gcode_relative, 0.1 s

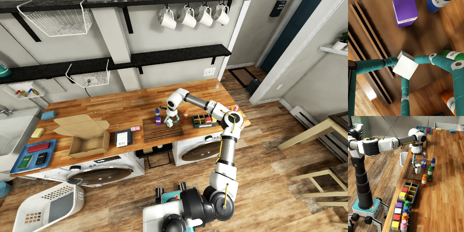R 611 -81 1114, 14 10 -98, 59 -81 0, 37, tips 0 -24 198, 22 11 199, -23 12 199. Camera 59 -20 1936, 59 -10 -80, -18 -98 0

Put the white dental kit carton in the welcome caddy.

G91 G1 X0.0 Y0.0 Z0.0 A0.0 B0.0 C0.0 S20.8
